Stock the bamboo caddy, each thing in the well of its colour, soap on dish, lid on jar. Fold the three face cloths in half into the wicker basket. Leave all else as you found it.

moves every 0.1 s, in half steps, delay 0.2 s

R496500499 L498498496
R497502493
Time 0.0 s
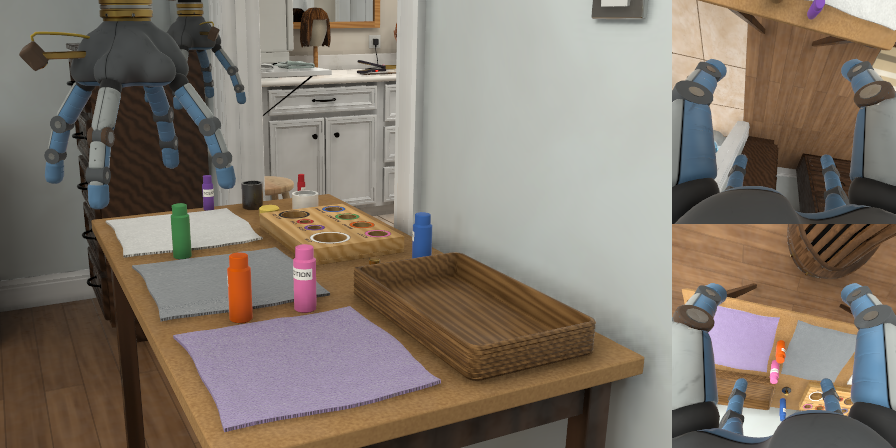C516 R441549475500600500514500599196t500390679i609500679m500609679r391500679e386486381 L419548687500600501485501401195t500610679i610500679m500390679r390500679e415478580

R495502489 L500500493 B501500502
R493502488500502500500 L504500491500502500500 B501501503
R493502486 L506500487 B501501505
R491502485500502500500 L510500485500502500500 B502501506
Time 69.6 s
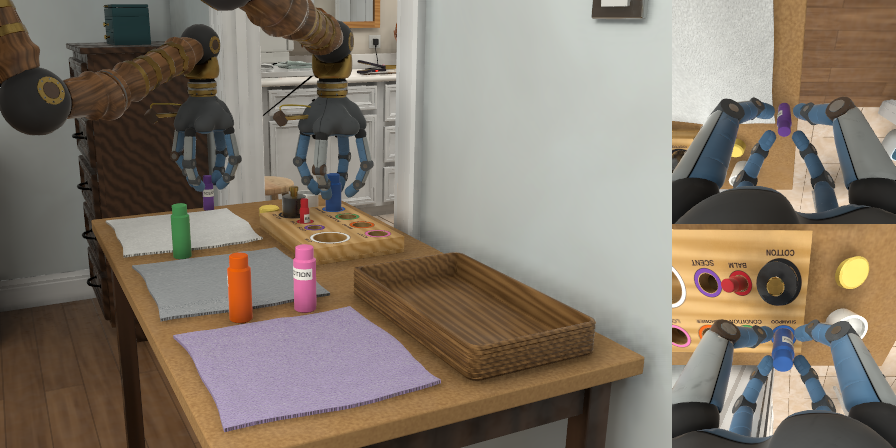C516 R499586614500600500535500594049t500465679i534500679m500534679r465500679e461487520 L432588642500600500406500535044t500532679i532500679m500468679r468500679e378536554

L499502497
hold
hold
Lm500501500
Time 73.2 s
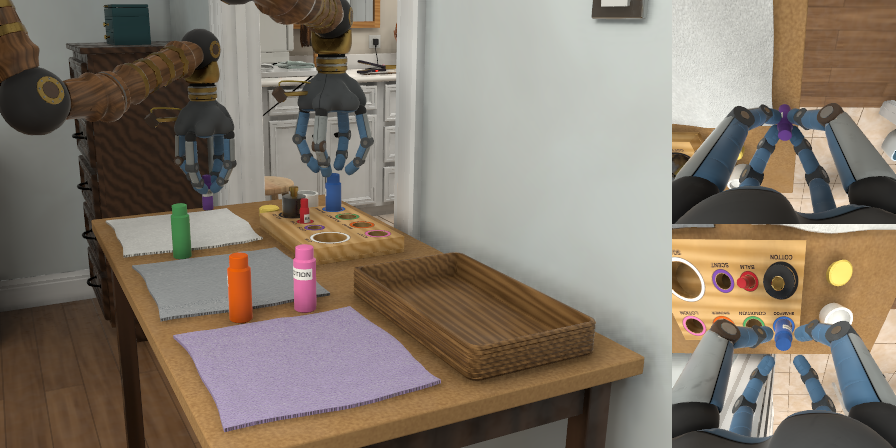C516 R499571614501600500535499594050t500465679i535500679m500534679r465500679e468484514 L432589642500600500406500535018t500521678i519500679m500483679r481500679e379536553

R493472426t500499500i501500500m500501500r499500500 L501468496
R492490414t500498500i502500500m500502500r498500500 L501460496
R492498411 L499454497
R492500411e512526419 L499448497e526488500
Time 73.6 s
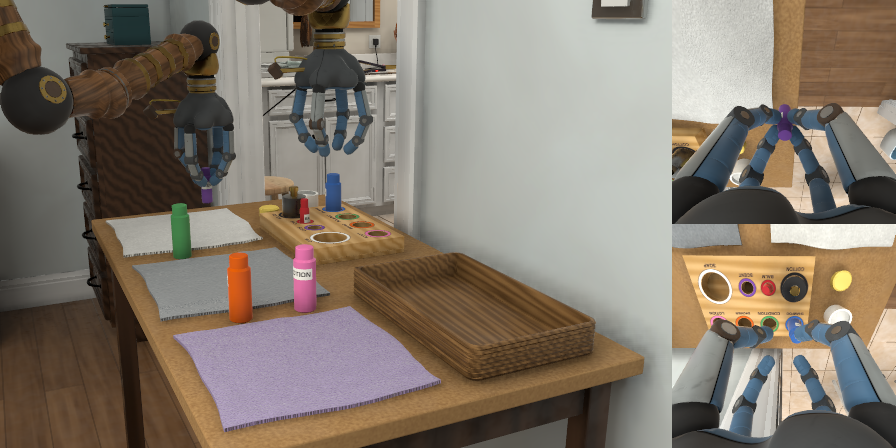C516 R498562602501600501535499594050t500465679i535500679m500535679r465500679e475488497 L432584642500600500406500535018t500521678i519500679m500483679r481500679e380535554

R490502412e508522422 L499444497e537480495
R490502412e503522423 L507442490t500493497i489500494m499511494e555466479
R490502412e500524423 L518442480502500501500t500492496i488500493m499512493r513500493e570454462
R492500411e497522424 L529454466t500491495i486500492m499514492r514500492e572446452
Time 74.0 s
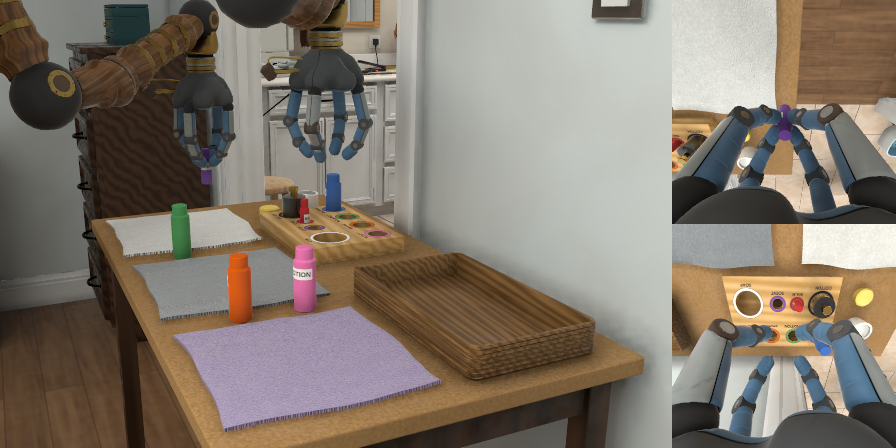C516 R497562583501600501535499594053t500464679i536500679m500536679r464500679e477495477 L432572642500600500406500534018t500521678i519500679m500483679r481500679e388531552

R490500412e492522425 L537468458t500490495r515500491e566442443
R490502412e489518426 L543482452e559438439
R490502412e487518425 L545494450r515500492e553434437
R489500414e484516425 L546498449e549432439
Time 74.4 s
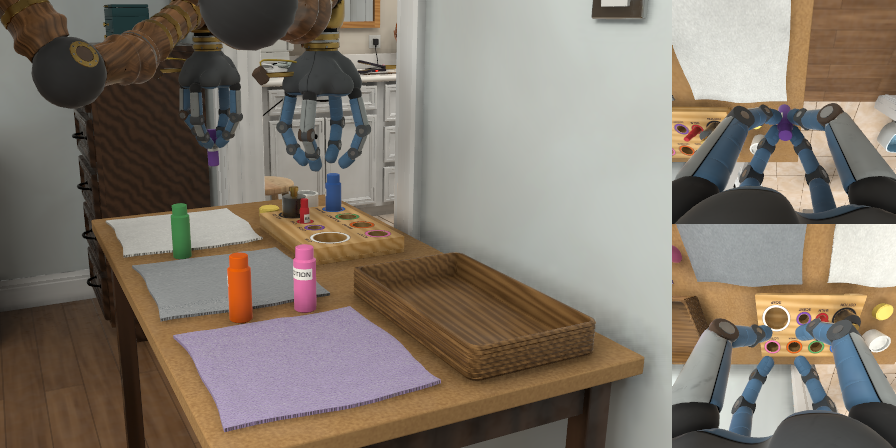C516 R495562564501600501535499594053t500463679i536500679m500536679r463500679e475500459 L439564634500600500406500534017t500520678i518500678m500483679r481500679e401519539

R489500414e481514427 L547498450e541438445
R489502414e478512428 L547498450e520458458
R489502414e476508427 L546498449e505476470
R489500414e475506429 L543498452e502484475
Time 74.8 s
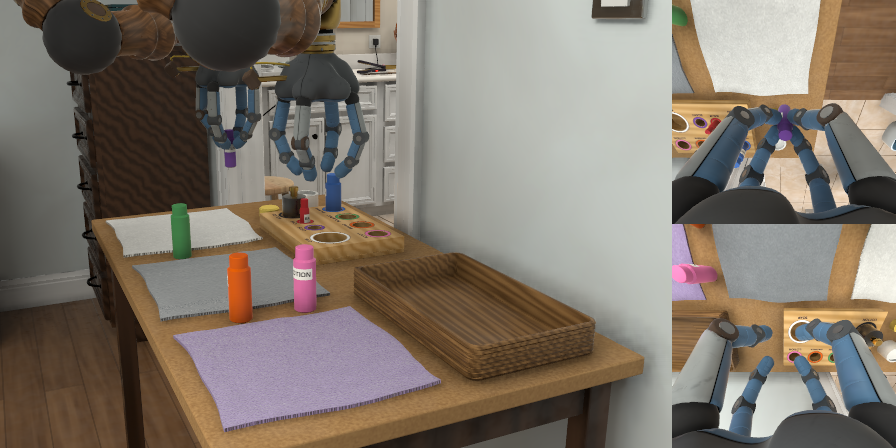C516 R494562545501600501535499594053t500463679i536500679m500536679r463500679e470504441 L450563623500600500406500535017t500520678i518500678m500483679r481500679e409506527

R488500416e472504429 L545500453e503484478
R490500417 L545500453e502484479
R490500417 L545498450e503484481
R490502417 L543498452e503484481
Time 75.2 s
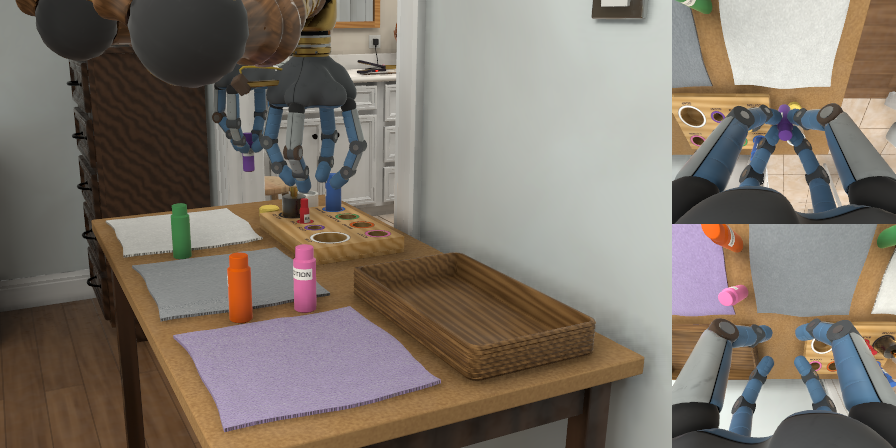C516 R492562526501600501535499594053t500463679i536500679m500536679r463500679e463505424 L461563612499600501406499535017t500520678i518500678m500483679r481500679e409503521

R491502422 L543498452499500497500e504484483
R493508431 L546498451e505482484
R492518440 L545498453
R494530458 L543500452
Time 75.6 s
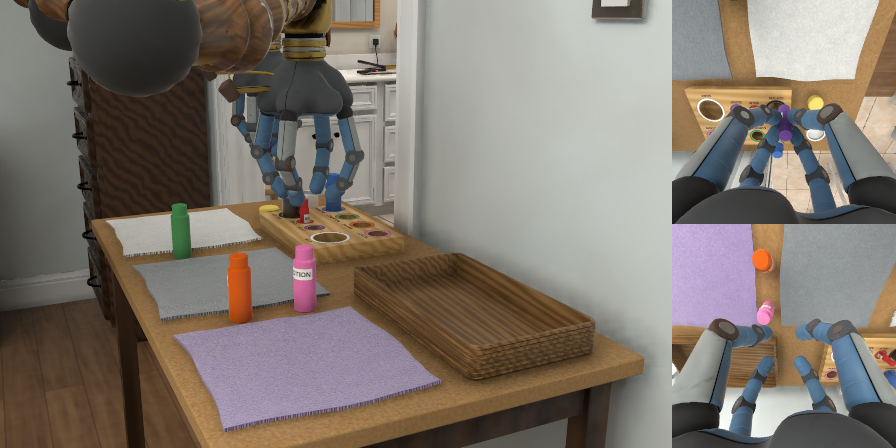C516 R490563508501600501535499594053t500463679i536500679m500536679r463500679e455505409 L471563601500600501406500535017t500520678i518500678m500483679r481500679e409499517

R496538481 L543500452
R497536498 L545500453e508480491
R497528501 L545504453e510480492
R497520501 L537514458e507490497
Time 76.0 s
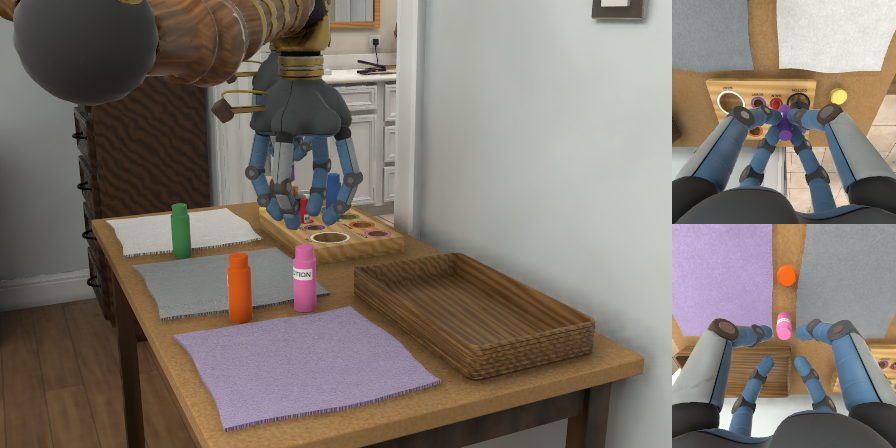C516 R490570500500600500535500594053t500463679i536500679m500536679r463500679e450506404 L482564590500600501406500535017t500520678i518500678m500483679r481500679e410496514

R497510501 L530526465e505498503
R497502501 L520536477e503504507
L509544489e495520516
L499542497e491528521
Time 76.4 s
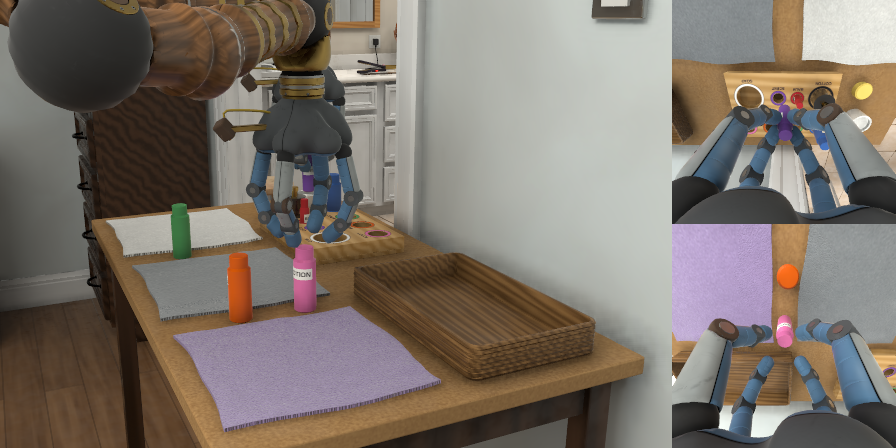C516 R490574500500600500535500594053t500463679i536500679m500536679r463500679e449507405 L490568581500600501406500535017t500520678i518500678m500483679r481500679e410495514

R496498502 L497536501
L497528501
L497522501
L497514501
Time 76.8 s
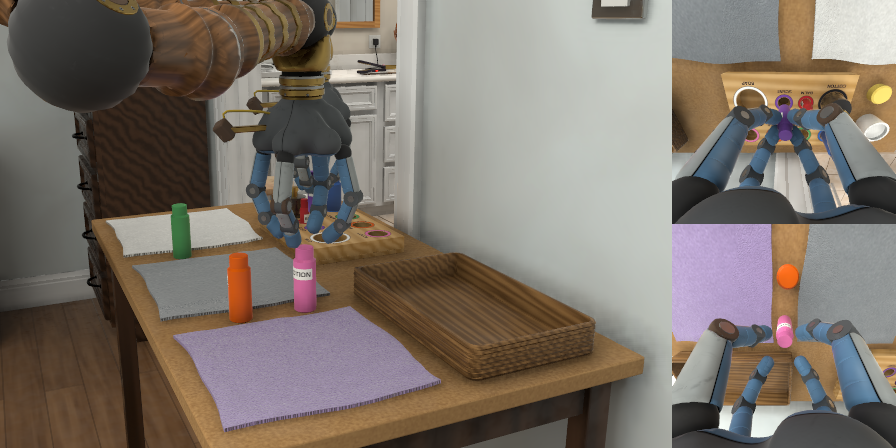C516 R490574500500600500535500594053t500463679i536500679m500536679r463500679e449507405 L491577581500600501406500535017t500520678i518500678m500483679r481500679e408500516

L497506501
hold
L496500502
hold
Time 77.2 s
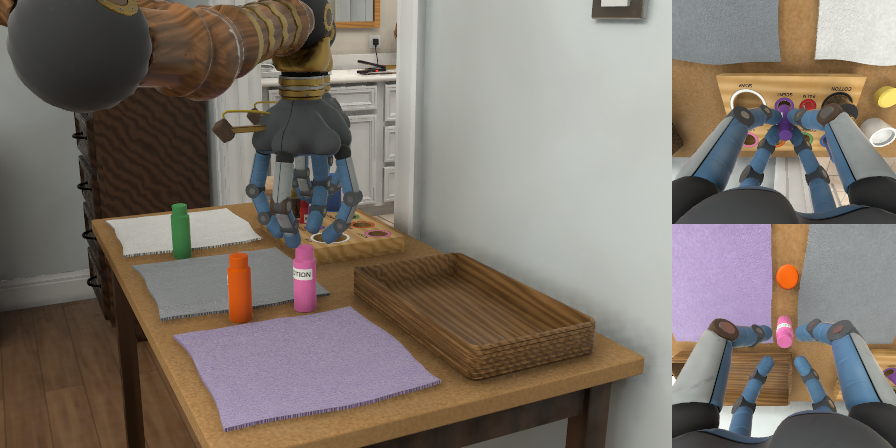C516 R490574500500600500535500594053t500463679i536500679m500536679r463500679e449507405 L491580580500600500406500535017t500520678i518500678m500483679r481500679e408501517

L497498501
hold
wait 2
R497498505 L495498504
hold
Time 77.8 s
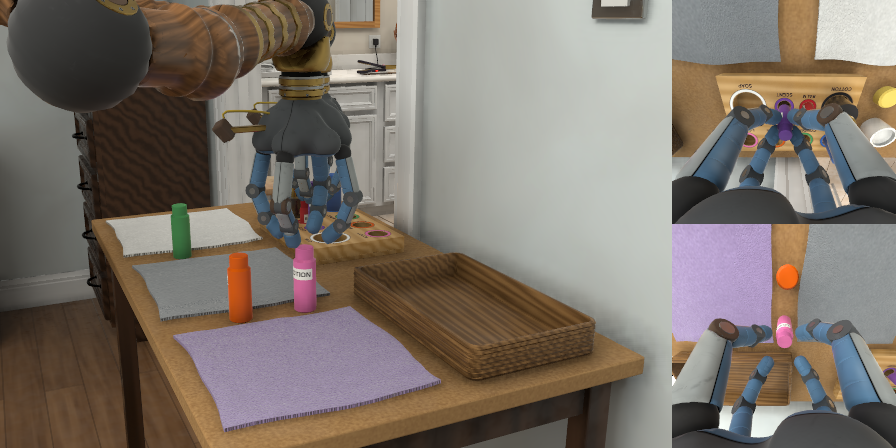C516 R490574500500600500535500594053t500463679i536500679m500536679r463500679e449507405 L491580581500600500406500535017t500520678i518500678m500483679r481500679e408501517

hold
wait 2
L497500501
hold
L497504501
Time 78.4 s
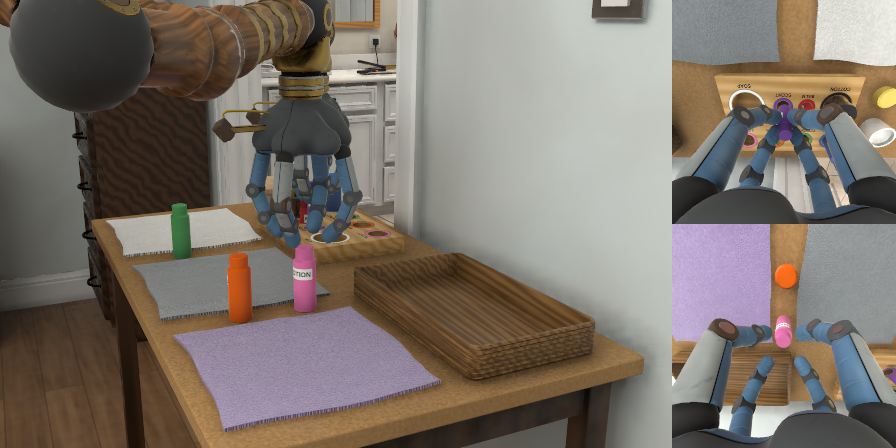C516 R490574501500600500535500594053t500463679i536500679m500536679r463500679e449507405 L491580581500600500406500535017t500520678i518500678m500483679r481500679e408501517

L496506499
L496508499
L497508501
L497508501
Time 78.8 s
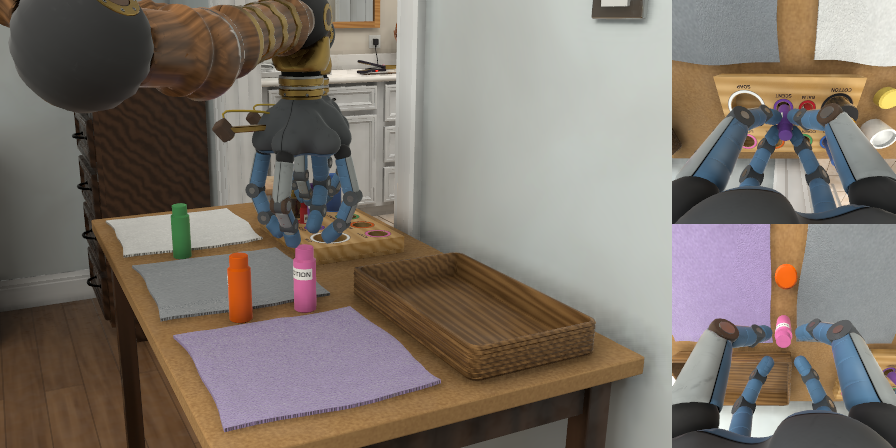C516 R490574501500600500535500594053t500463679i536500679m500536679r463500679e449507405 L491582581500600501406500535017t500520678i518500678m500483679r481500679e407502517

L497508501
L497508501
L497510501m500513493
L497510501
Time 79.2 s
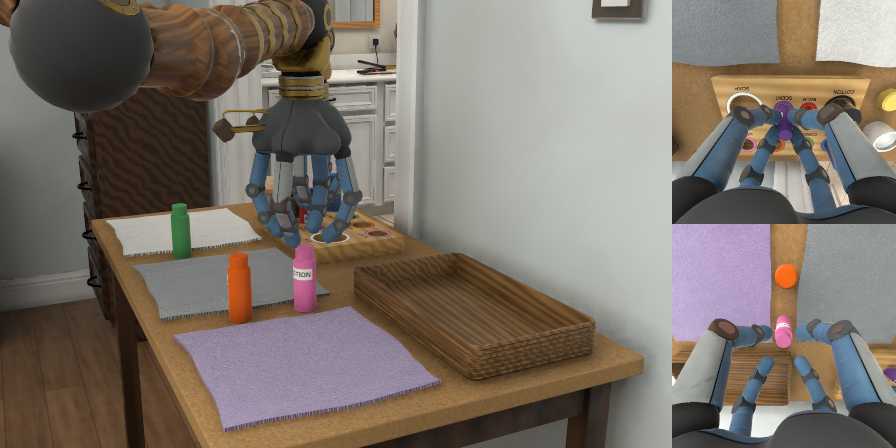C516 R490574501500600500535500594053t500463679i536500679m500536679r463500679e449507405 L491584581500600500406500535017t500520678i518500678m500483679r481500679e407502518

L497508501
L499508502
L499508502t500492496i488500494m499511495r513500493
L496508502e507496504
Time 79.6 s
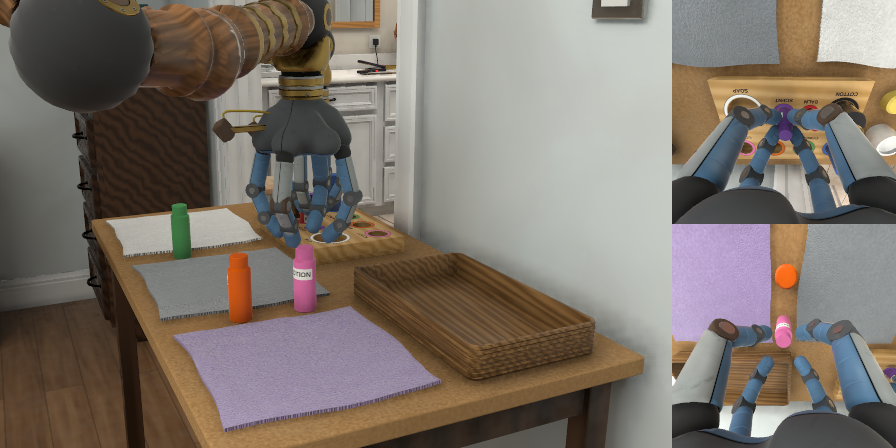C516 R490574501500600500535500594053t500463679i536500679m500536679r463500679e449507405 L491586581500600500406500535017t500520678i518500678m500483679r481500679e407503519

L496508502t500493497i491500495m499508496r511500494
L497506501
L496504502m500509495
L497498501t500492496i488500494m500512494r513500493
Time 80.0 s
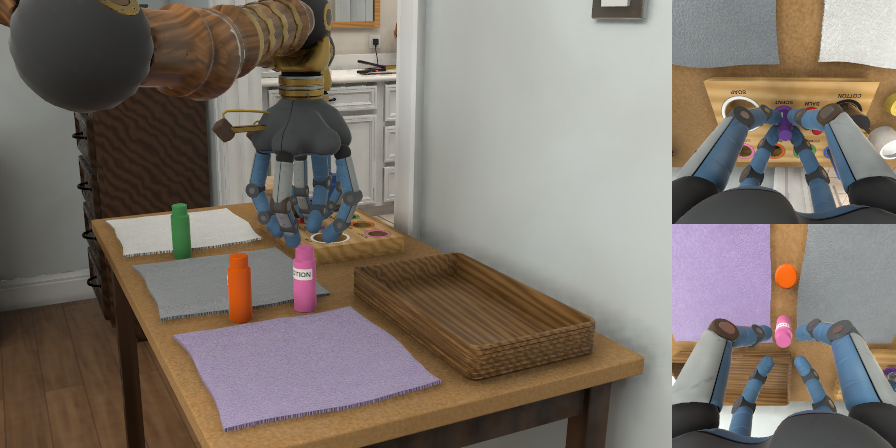C516 R490574501500600500535500594053t500463679i536500679m500536679r463500679e449507405 L491588581500600500406500535018t500520678i518500678m500483679r481500679e407503519

hold
hold
hold
hold
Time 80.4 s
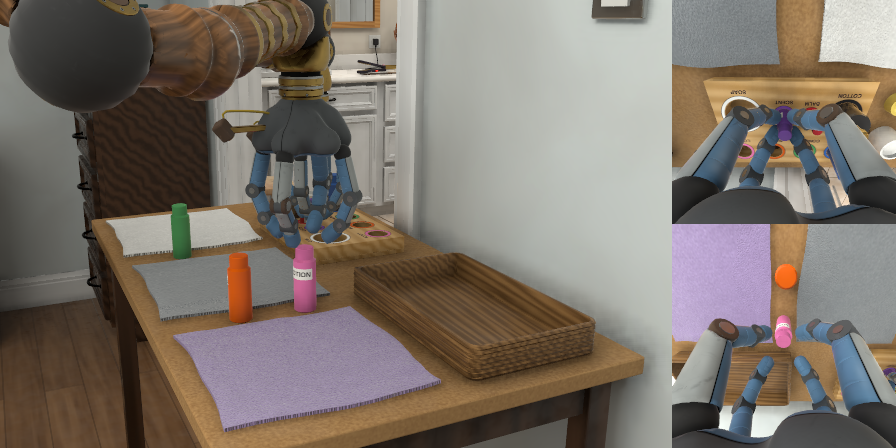C516 R490574501500600500535500594053t500463679i536500679m500536679r463500679e449507405 L491588581500600500406500535018t500520678i518500678m500483679r481500679e407503519

hold
Lt500495498i493500497m500507497r508500496
R497500501 Lt500499499i499500499m500501499r501500499
R497504501 L496500502t500501500i501500500m500499500r499500500
R497508501 Lt500502500i502500500m500499500r499500500
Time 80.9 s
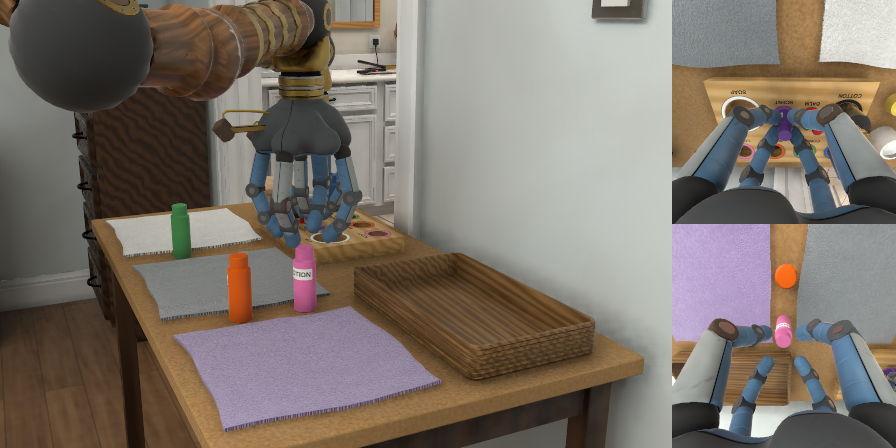C516 R490574501500600500535500594053t500463679i536500679m500536679r463500679e449507405 L491588581500600500406500535018t500520678i519500679m500483679r481500679e407503519

R497508501 Lt500502500i502500500m500498500r498500500
R497508501 Lt500503500i503500500m500498500r497500500
R497510501 L497498501t500507500i508500500m500489499r492500500
R497510501 Lt500505500m500490499
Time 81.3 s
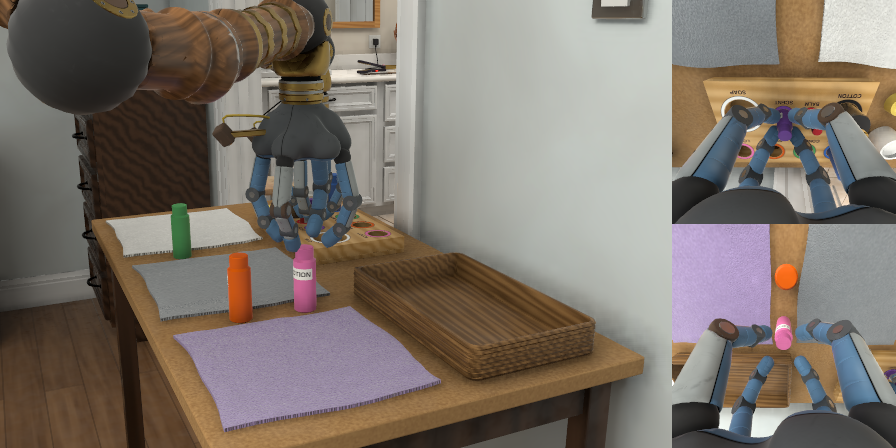C516 R490576501500600500535500594053t500463679i536500679m500536679r463500679e449508405 L491588581500600500406500535022t500523678i521500679m500481679r479500679e407503519

R497508501 Lt500504500m500492500
R497508501
R497510501
R497510501
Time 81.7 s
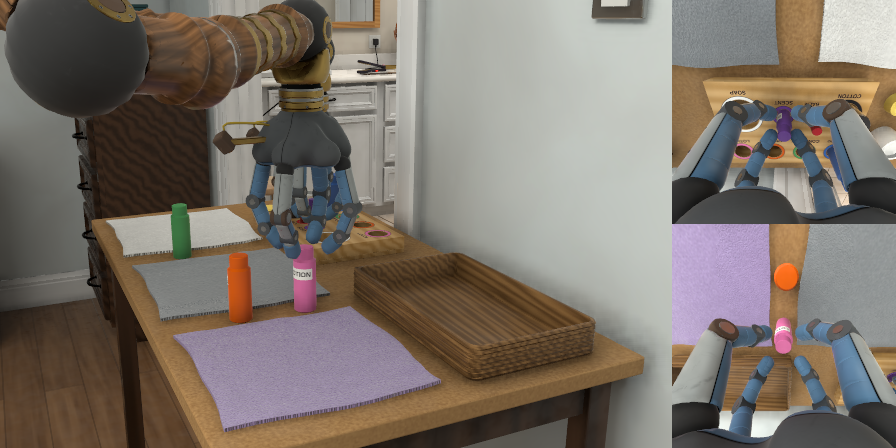C516 R490578501500600500535500594053t500463679i536500679m500536679r463500679e448509405 L491588581500600500406500535037t500528678i528499679m500471679r472500679e407503519

R497508501
R496508502
R496510502
R497510501
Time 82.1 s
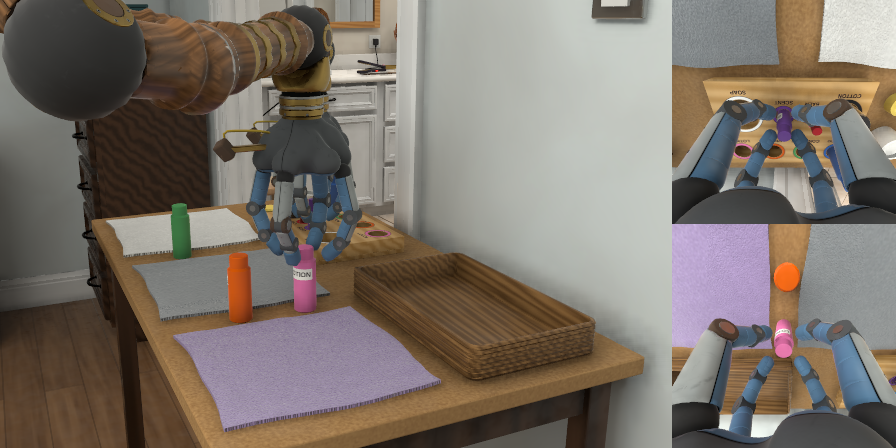C516 R490581501500600500535500594053t500463679i536500679m500536679r463500679e447509406 L491588581500600500406500535038t500529678i529499679m500471679r471500679e407503519

R497510501
R497510501
R497508501
R499508502
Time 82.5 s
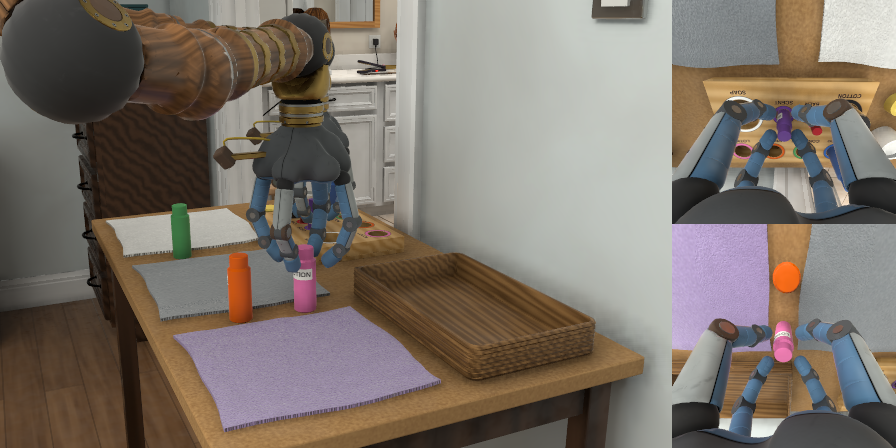C516 R489584501500600500535500594053t500463679i536500679m500536679r463500679e447510406 L491588581500600500406500535038t500529678i529499679m500471679r471500679e407503519

R499508502
R496508502
R497508501
R497506501
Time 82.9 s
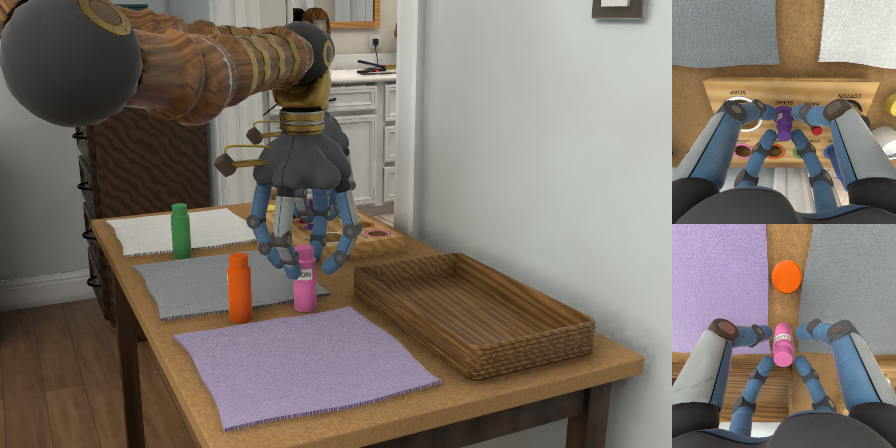C516 R490586501500600500535500594053t500463679i536500679m500536679r463500679e446511406 L491588581500600500406500535038t500529678i529499679m500471679r471500679e407503519

R497504501
hold
hold
Rt500501500i498500500m500498500r502500500
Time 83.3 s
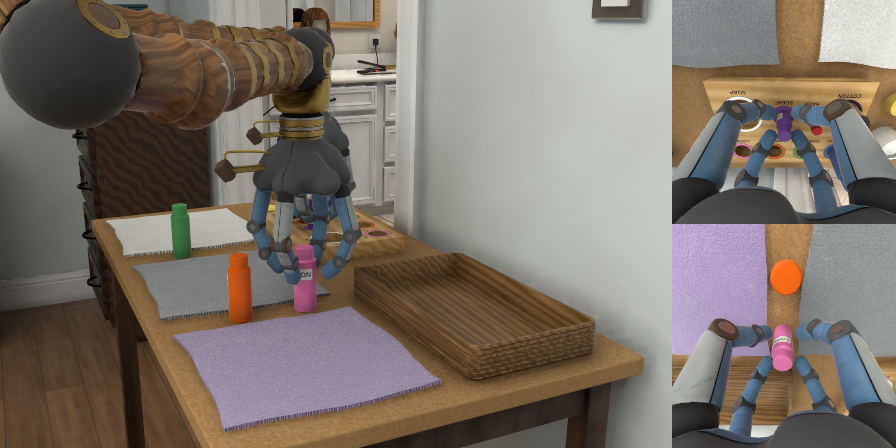C516 R489587501500600500535500594053t500463679i536500679m500536679r463500679e446511406 L491588581500600500406500535038t500529678i529499679m500471679r471500679e407503519

Rt500504500i495500500m500495500r505500500
Rr505500500
Rt500504500i495500500m500495500r506500500
Rt500504500i495500500m500494500r506500500
Rt500504500i495500500r506500500
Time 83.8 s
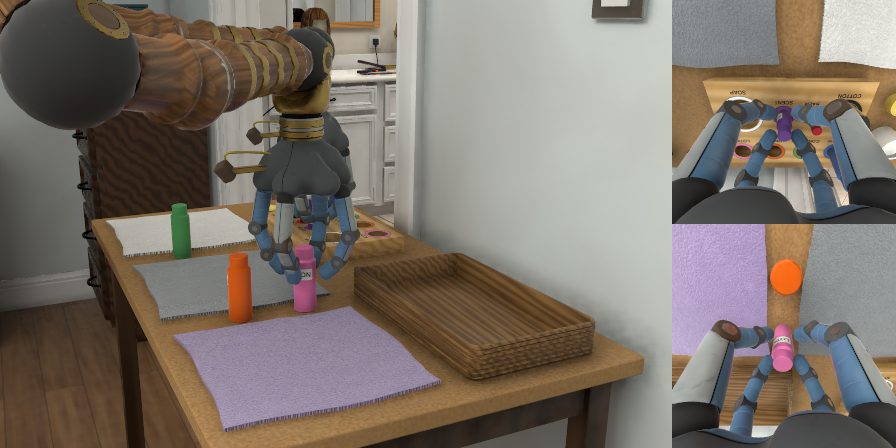C516 R489587501500600500535500594045t500467679i532500679m500532679r468500679e446511406 L491588581500600500406500535038t500529678i529499679m500471679r471500679e407503519

Rt500504500i495500500m500494500r506500500
Rt500504500i495500500m500494500r506500500
Rt500504501i495500500m500494500r506500500
Rt500504501i495500500m500494500r506500500
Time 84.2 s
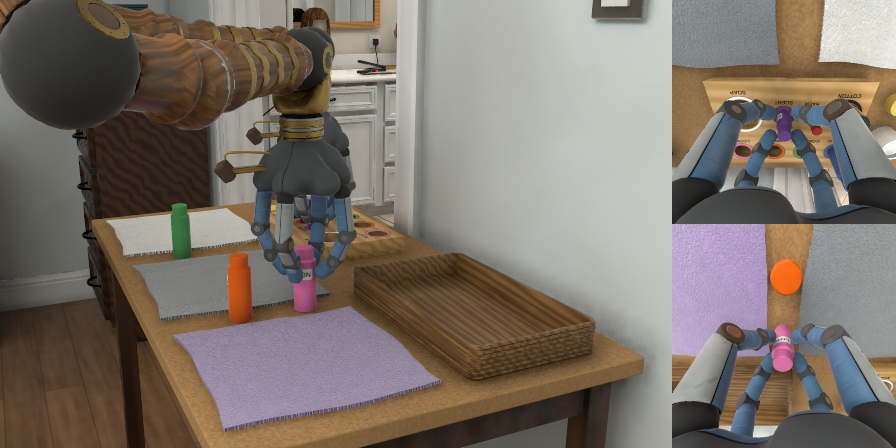C516 R489587501500600500535500594034t500472679i526500679m500525679r475500679e446511406 L491588581500600500406500535038t500529678i529499679m500471679r471500679e407503519

Rt500505500i499500499m499499499r501500499
Rt500502498i496501498m499496497r505500497
Rt500506496i490501495m500490494r511500494
Rt500509495i485500493m500484492r517500492
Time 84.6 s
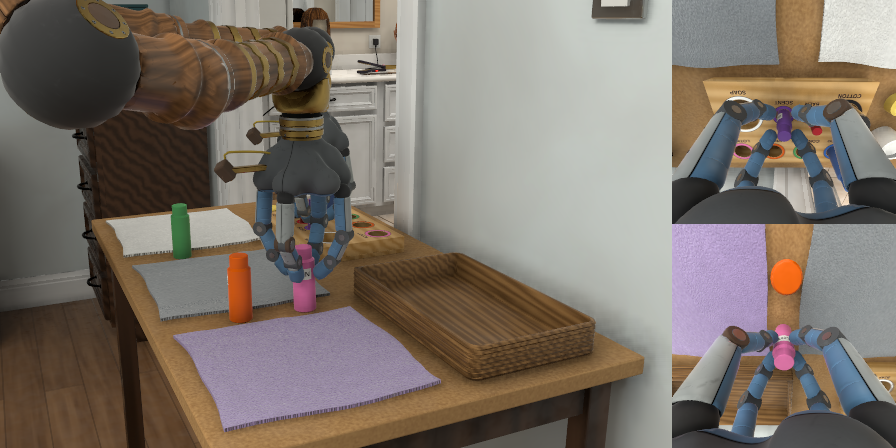C516 R489587501500600500535500594029t500475680i525500679m500524680r476500680e446511406 L491588581500600500406500535038t500529678i529499679m500471679r471500679e407503519

Rt500510495i484500492m500483492r518500491
hold
Rt500507497i488501495m499488495r512500494
Ri489501495m499489495
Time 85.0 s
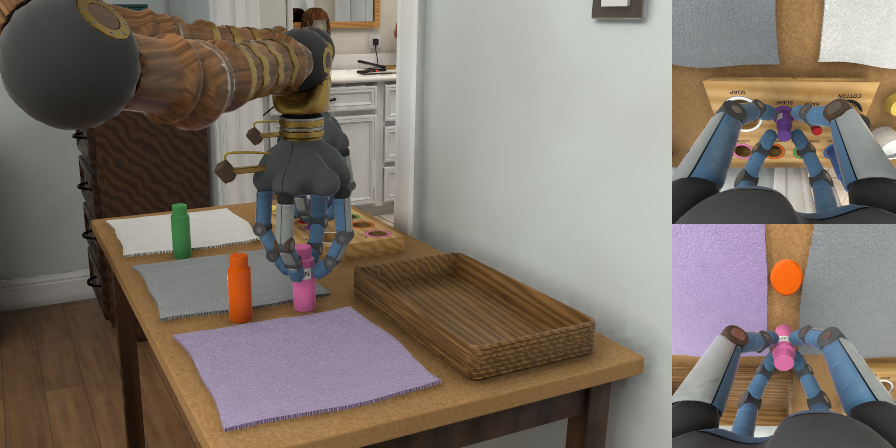C516 R489587501500600500535500594027t500476678i524499679m501522679r478500679e446511406 L491588581500600500406500535038t500529678i529499679m500471679r471500679e407503519

hold
Rt500507497
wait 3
L497496501
L497490501
L497482501
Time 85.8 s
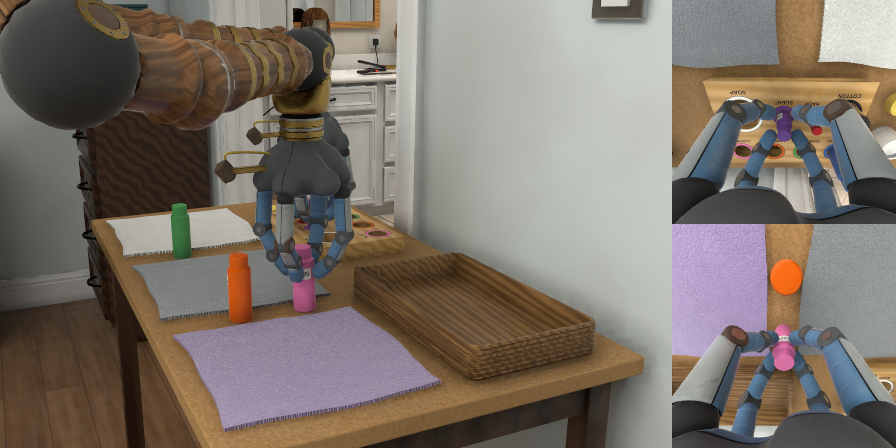C516 R489587501500600500535500594027t500476679i524499679m501522679r478500679e446511406 L491588581500600500406500535038t500529678i529499679m500471679r471500679e407503519

L497476501
L497472501
L497464501
L497458501
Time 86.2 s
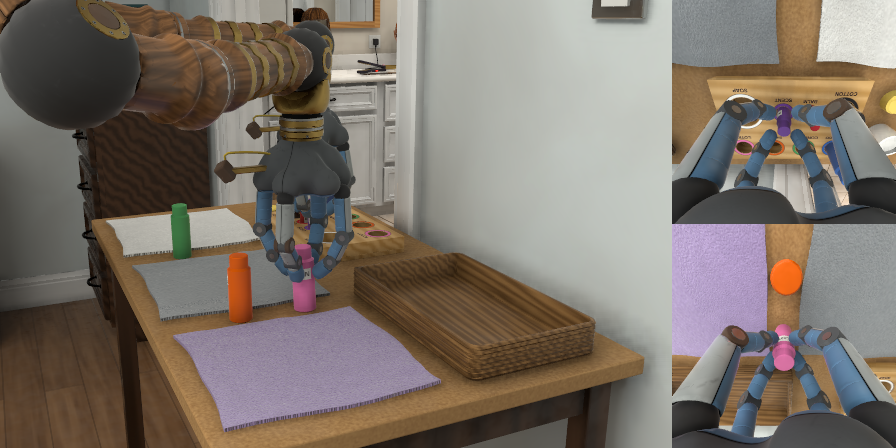C516 R489587501500600500535500594027t500476679i524499679m501522679r478500679e446511406 L491584581501600500406500535038t500529678i529499679m500471679r471500679e407502518

R497496501 L497454501e514478493
R497494501 L498450503
R497488501 L497446508
R497482501 L496446517t500502500i502501500m500499500r498500500
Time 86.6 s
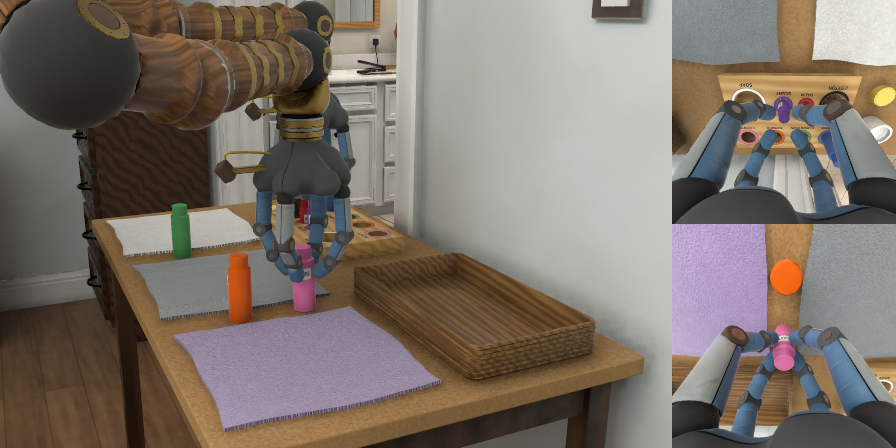C516 R489587501500600500535500594027t500476679i524499679m501522679r478500679e446511406 L491575581501600500406501535038t500529678i529499679m500471679r471500679e408498515

R497474501 L496452528t500508500i508501500m500493500r492500500
R499468502t500507496i487501494m499488494 L493464541t500513500i513500500m500487500r487500500
R498460503t500508496i486501493m499487494r514500494 L490478551t500516500i517500500m500483500r483500500e527490528
R499456504t500509495i484501492m499485492r515500492 L490490558t500513500i514500500m500486500r486500500e527492532
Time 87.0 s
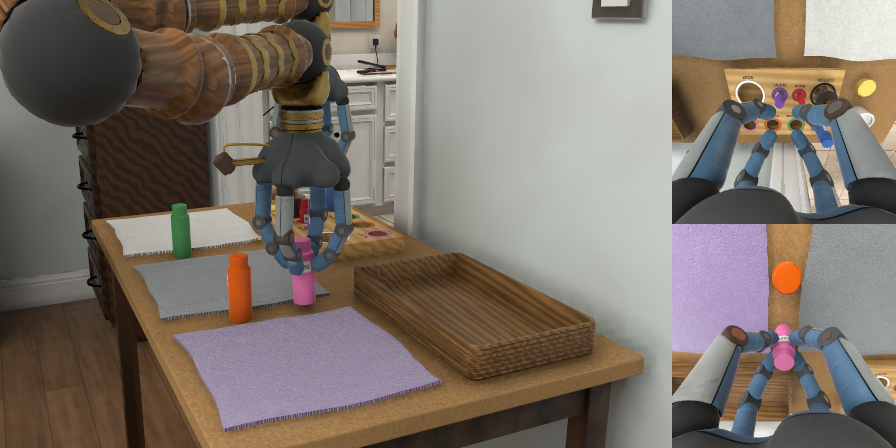C516 R489583501500600500535500594027t500476679i524499679m501522679r478500679e447510406 L490564585501600500406500535046t500533678i532500679m500468679r468500679e412496517

R505456515t500510495r516500492 L490496558m500491500e525496535
R509458527 L490498558
R514470540 L490498558
R518484550 L489500560
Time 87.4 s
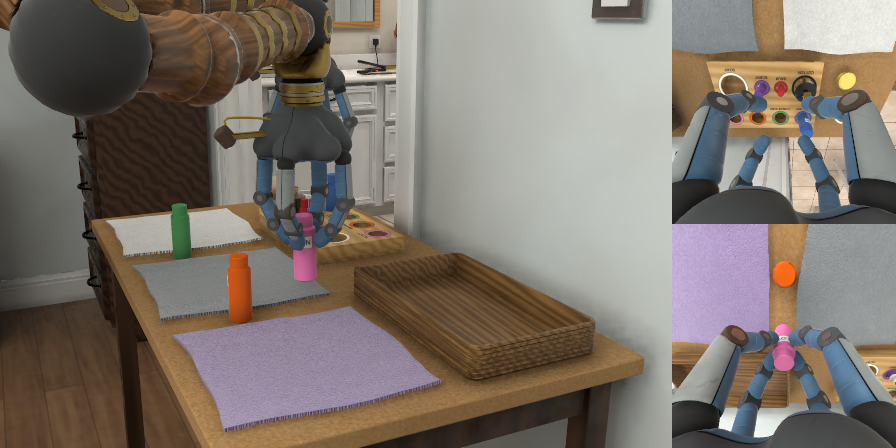C516 R490574503500600500535500594027t500476678i524500679m500522679r478500679e451508408 L489562598500600500406500535076t500548679i548500679m500452679r452500679e416495523

R520492554 L490500558500500500500
R521496555 L490498558e523494541
R521498555 L490498558e523492541
R520498554 L490498558
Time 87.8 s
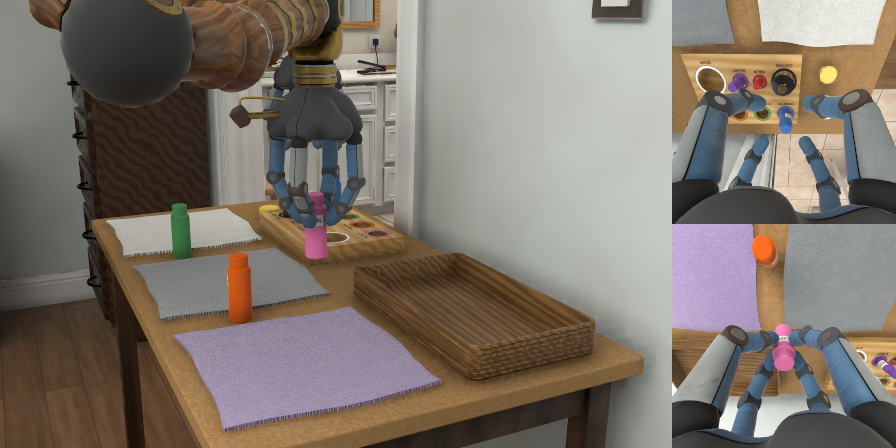C516 R495571514499600500535500594027t500476678i524500679m500522679r478500679e459507419 L487562611500600500406500535077t500549679i548500679m500452679r452500679e420495532

R520496554 L490498558
R520496556 L490498558
R520498556e533486552 L490504558
R520498554 L489508557
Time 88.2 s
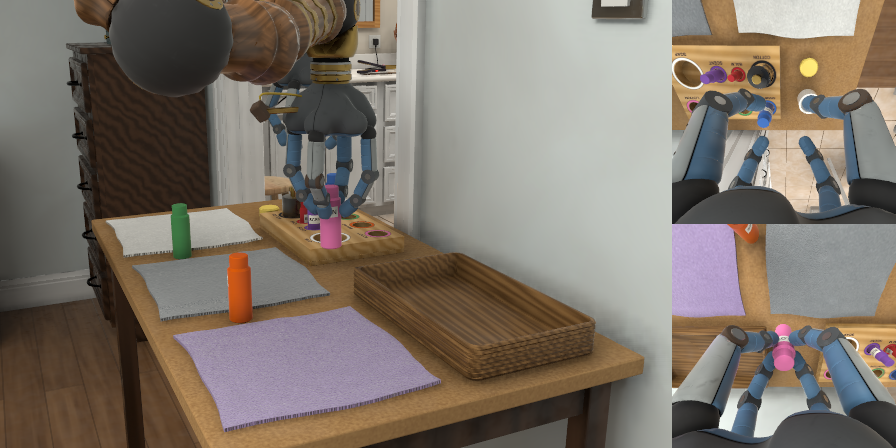C516 R500571526499600500535501594027t500476678i524500679m500522679r478500679e465506430 L486562623500600500406500535077t500549679i548500679m500451679r452500679e424495541

R520496554 L492520549e511498541
R520498554 L494534539
R521498555 L494544524
R521498555 L494548513
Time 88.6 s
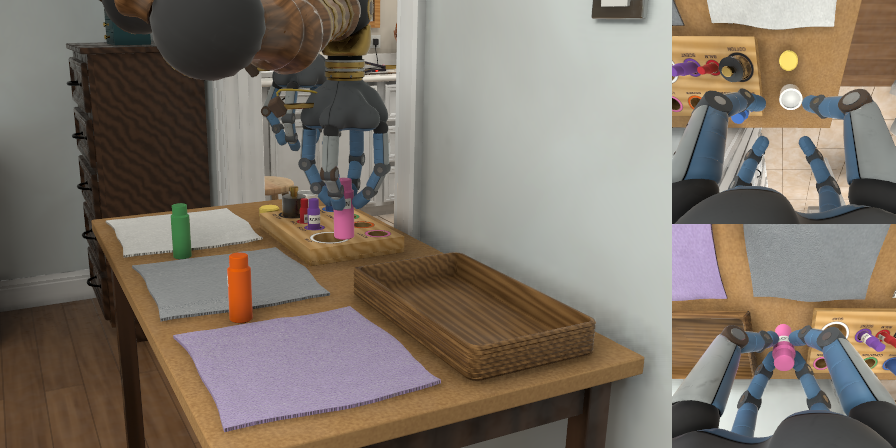C516 R505571538499600500535501594027t500476678i524500679m500522679r478500679e471503442 L485566635500600500406500535077t500549679i548500679m500452679r452500679e426496549

R519496555 L497546505
R519496555 L496544502500500500500
R520498554 L496538499
R521498555 L497530501e500504512
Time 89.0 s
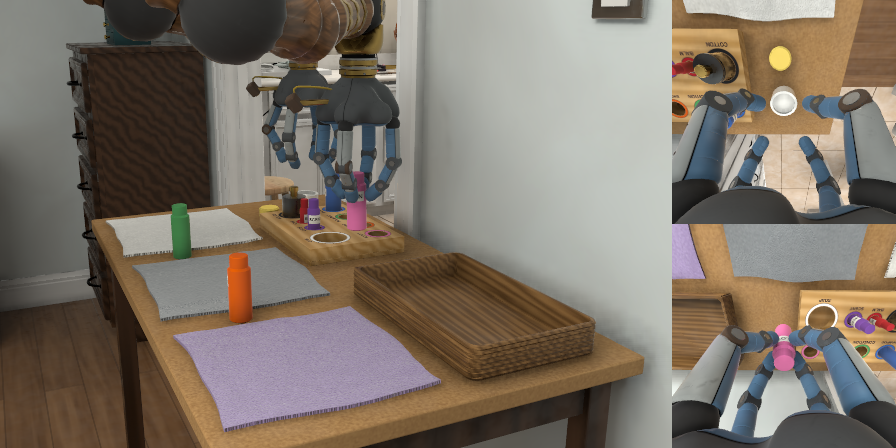C516 R510571550499600500535501594027t500476678i524500679m500522679r478500679e475500454 L484577638500600500406500535077t500549679i548500679m500451679r452500679e423500553

R520498554 L497524501e501500510
R519498551 L498518499
R517500547 L497510498
R514504540 L496504499
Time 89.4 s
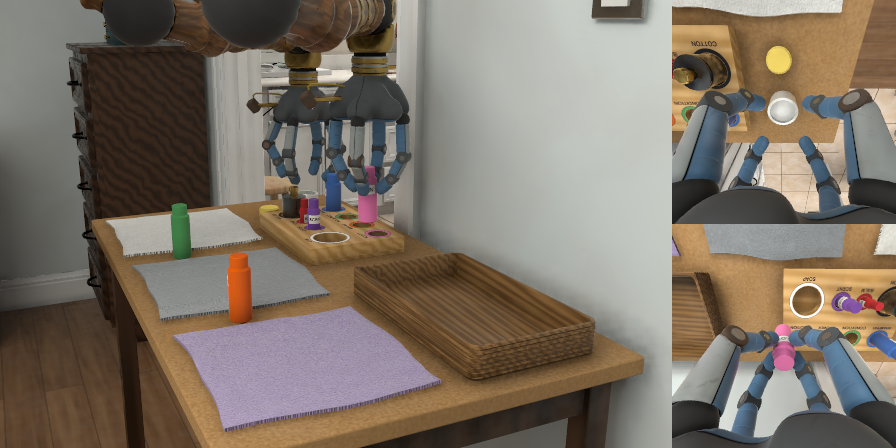C516 R516571562499600499535501594027t500476678i524500679m500522679r478500679e477495467 L484583638500600500406500535077t500549679i548500679m500451679r452500679e423501554

R509514530 L497500501
R505520518e500494529
R502520508
R500516500
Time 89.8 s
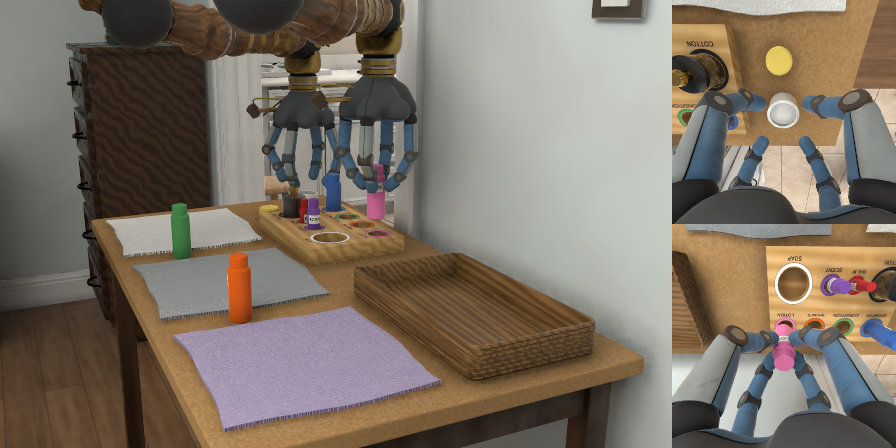C516 R519574570499600500535501594027t500476678i524500679m500522679r478500679e478493475 L484585638500600500406500535077t500549679i548500679m500451679r452500679e422501554

R497512498
R498506499
hold
hold
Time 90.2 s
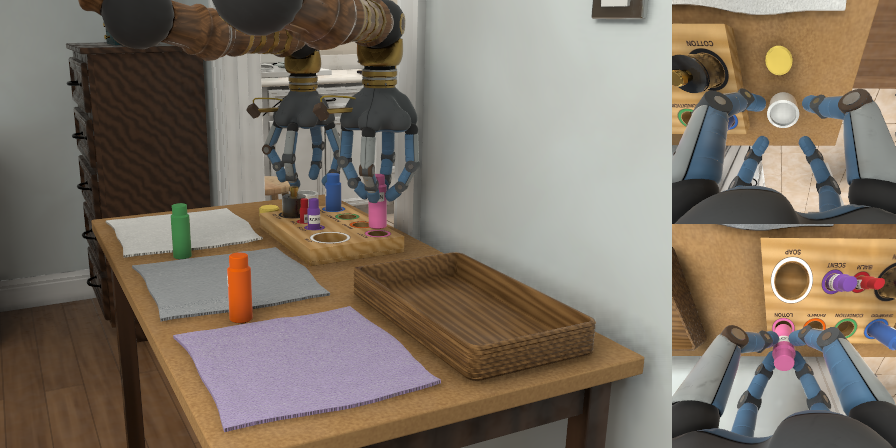C516 R519577571500600500535500594027t500476678i524500679m500522679r478500679e477494476 L484585638500600500406500535077t500549679i548500679m500451679r452500679e422501554

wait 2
R496500499
R496502499
R497504501
R498506499
